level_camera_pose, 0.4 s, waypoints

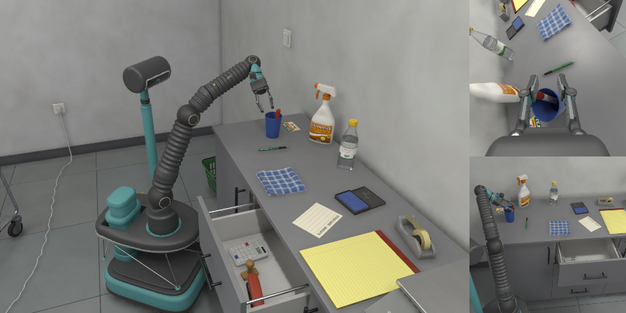R 143 653 1498, 26 60 -76, -91 41 1, 35. Camera 1675, 0 52 85, 100 0 0
R536663625526560424409541501035

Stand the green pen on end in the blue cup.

R533675612510579440420543543035
